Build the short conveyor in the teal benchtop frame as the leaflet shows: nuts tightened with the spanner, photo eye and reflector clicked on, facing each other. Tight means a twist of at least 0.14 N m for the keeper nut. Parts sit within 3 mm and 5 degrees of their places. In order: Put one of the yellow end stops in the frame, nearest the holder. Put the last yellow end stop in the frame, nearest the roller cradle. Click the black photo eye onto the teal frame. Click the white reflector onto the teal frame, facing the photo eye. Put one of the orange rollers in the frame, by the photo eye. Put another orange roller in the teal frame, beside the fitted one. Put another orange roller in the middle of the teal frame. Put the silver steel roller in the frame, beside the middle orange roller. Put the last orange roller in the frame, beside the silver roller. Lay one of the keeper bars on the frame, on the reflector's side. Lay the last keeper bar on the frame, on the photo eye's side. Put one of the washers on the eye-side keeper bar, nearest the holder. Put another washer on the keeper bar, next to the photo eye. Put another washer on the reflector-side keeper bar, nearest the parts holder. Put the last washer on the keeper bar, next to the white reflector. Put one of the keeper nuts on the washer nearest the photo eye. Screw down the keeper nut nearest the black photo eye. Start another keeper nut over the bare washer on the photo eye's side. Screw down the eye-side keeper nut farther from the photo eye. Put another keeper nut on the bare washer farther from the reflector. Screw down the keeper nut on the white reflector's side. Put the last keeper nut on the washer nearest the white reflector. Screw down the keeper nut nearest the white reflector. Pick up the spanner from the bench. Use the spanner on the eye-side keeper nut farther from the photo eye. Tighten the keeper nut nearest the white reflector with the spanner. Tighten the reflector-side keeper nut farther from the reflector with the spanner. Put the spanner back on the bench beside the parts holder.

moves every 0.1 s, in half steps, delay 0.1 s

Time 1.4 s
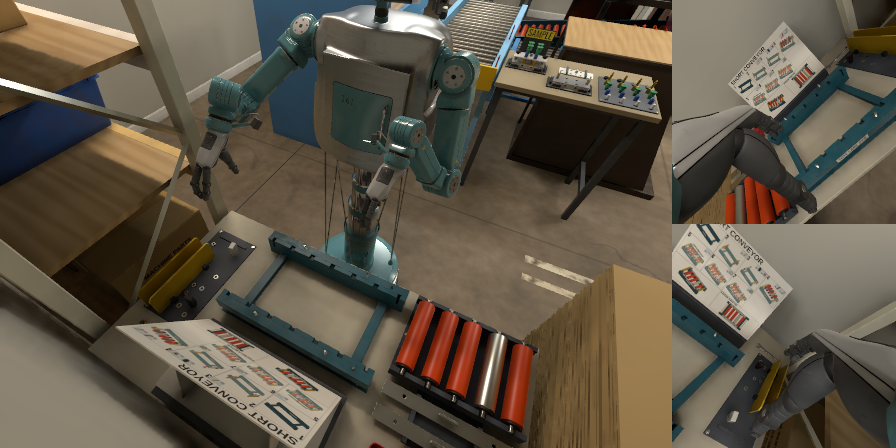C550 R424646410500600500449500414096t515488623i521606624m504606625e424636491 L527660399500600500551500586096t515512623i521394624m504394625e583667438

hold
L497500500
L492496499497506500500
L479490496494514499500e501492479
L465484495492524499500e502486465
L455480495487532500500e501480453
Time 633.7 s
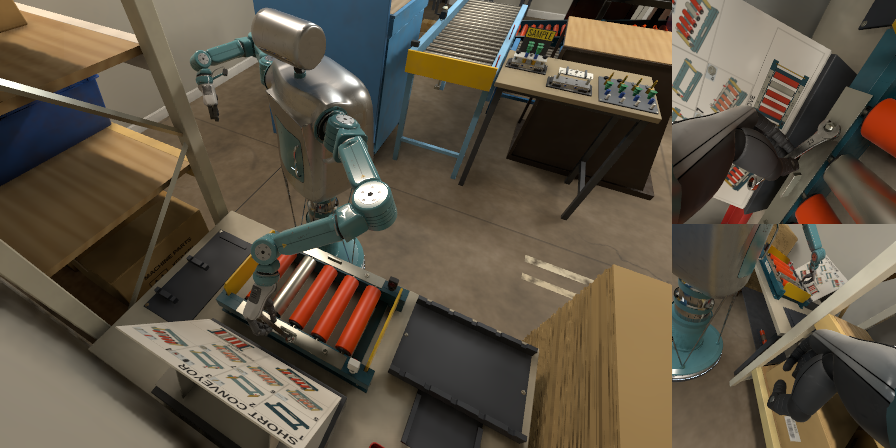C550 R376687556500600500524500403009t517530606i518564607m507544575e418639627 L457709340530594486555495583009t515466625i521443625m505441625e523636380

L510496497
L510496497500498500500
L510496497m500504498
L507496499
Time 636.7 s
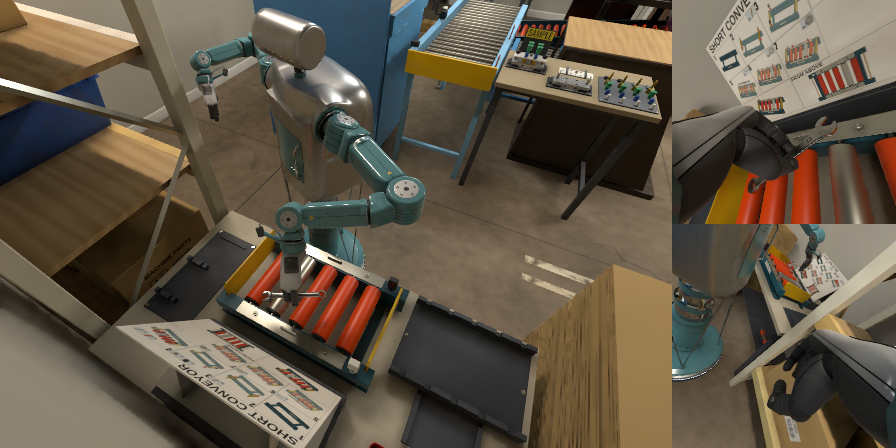C550 R376687556500600500524500403009t517530606i518564607m507544575e417639627 L472696355500600500492500600009t515466624i521442626m505441625e542639388

B500503487
B500506474
B501510460
B502513448
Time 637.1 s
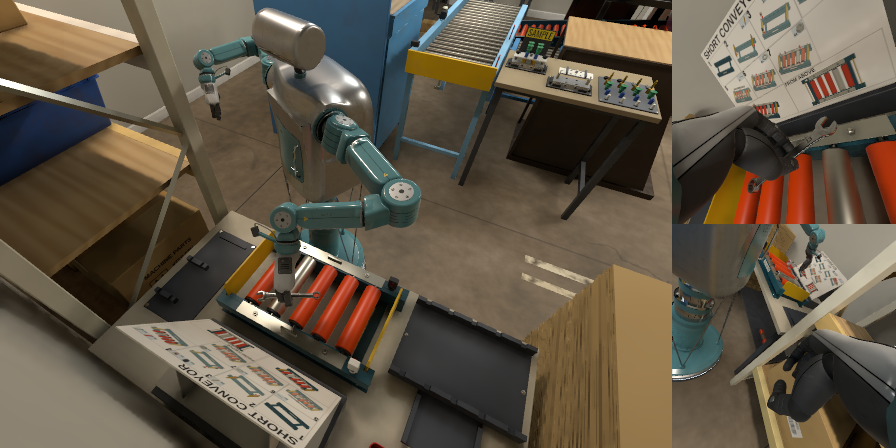C550 R378687559500600500520500402009t517530606i518564607m507544575e423639629 L466696354500600500496500600009t515466624i521442626m505441625e538639384

B503515439
Lt502489497 B503516432
B503517428
B503518426
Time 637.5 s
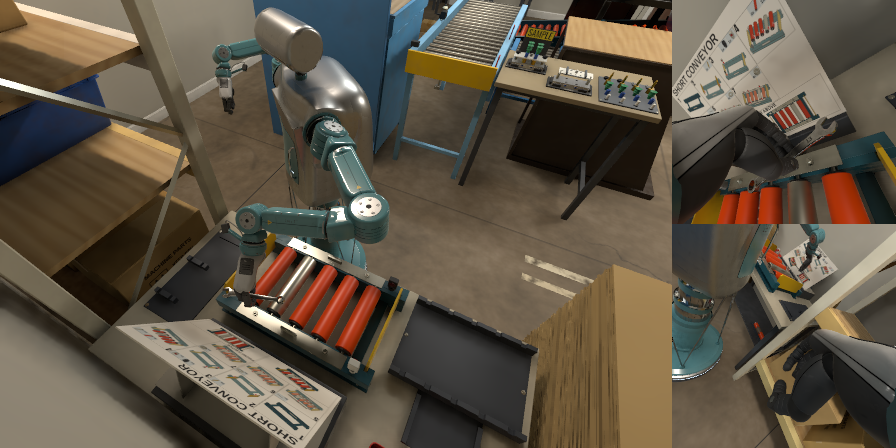C550 R390687572500600500502500400009t517530606i518564607m507544575e447639632 L440696354500600500514500599009t515466624i521442626m505441625e516639371

B503518428
B503516432
B502514439
B502512449
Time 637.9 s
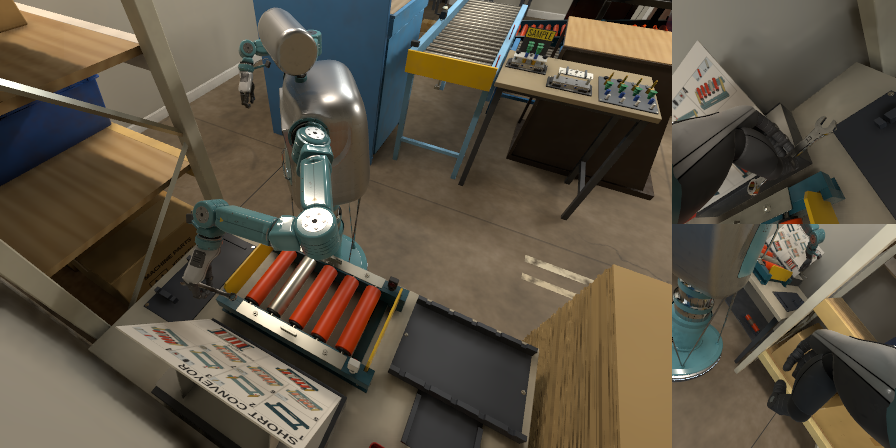C550 R408687584500600500480500402009t517530606i518564607m507544575e476639631 L409696361500600500535500594009t516465625i521442626m505441625e487639361

B501510461
B501507473
B500503487
hold
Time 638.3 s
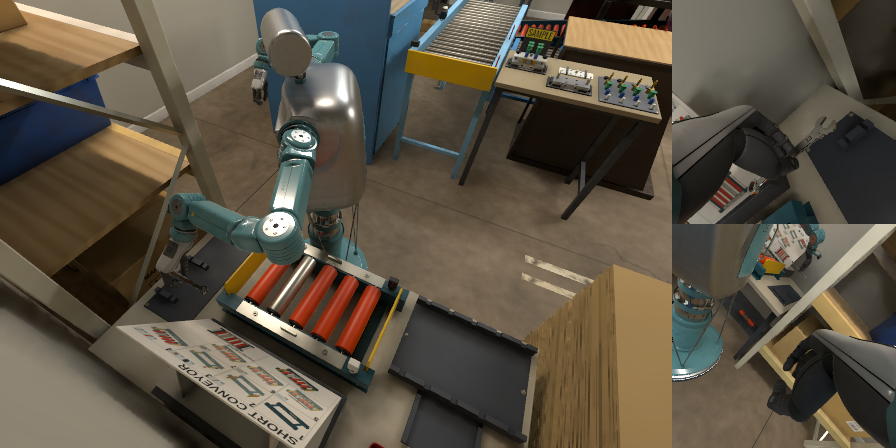C550 R419687589500600500468500405009t517530606i518564607m507544575e493639627 L392696368500600500547500588009t516465625i521442626m505441625e470639358

L501498502
hold
hold
hold
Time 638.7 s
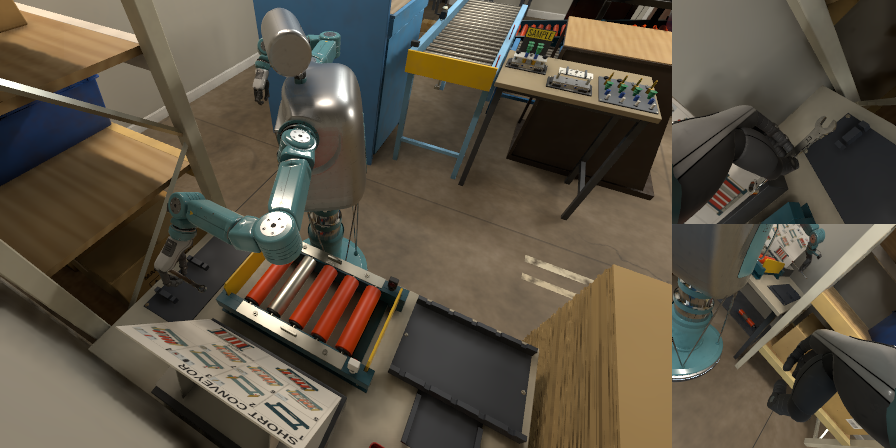C550 R420687590500600500467500405009t517530606i518564607m507544575e494639627 L392696369500600500547500588009t516465625i521442626m505441625e469639358

L487518484
L474536467499500498500
L462552453497500497500
L457556450497500497500
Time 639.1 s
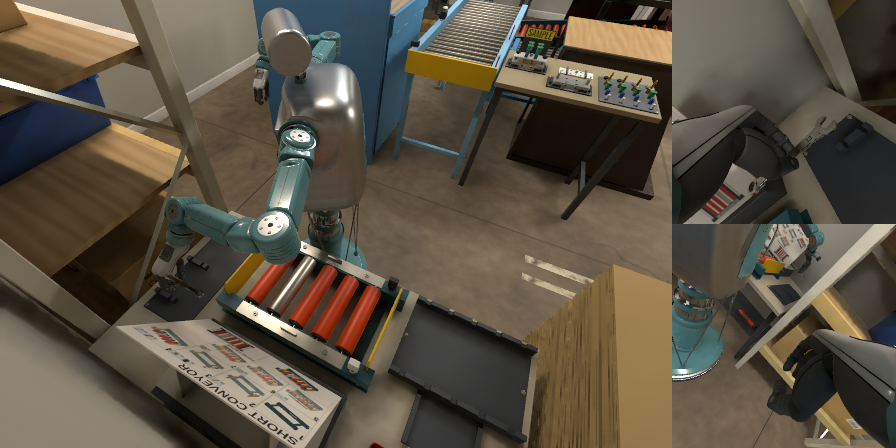C550 R420687590500600500467500405009t517530606i518564607m507544575e494639627 L389699365501600499547500588009t516465625i521442626m505441625e467639358

L457560447497498497500
L456560446496498498500
L456560446496500498500
L456558448496500498500
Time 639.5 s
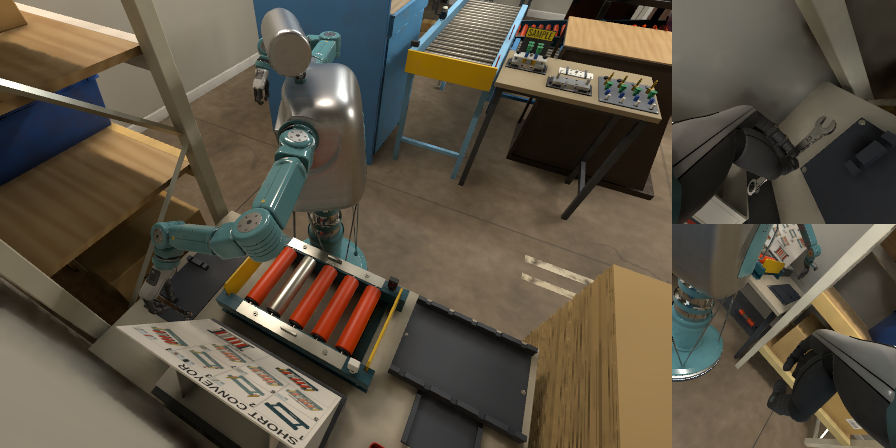C550 R420687590500600500467500405009t517530606i518564607m507544575e494639627 L380712354504600498547500588009t516465625i521442626m505441625e457639360

L457556450496500498500
L461556455497500497500
L475552469t500489497i500507498e449512520
L487546484
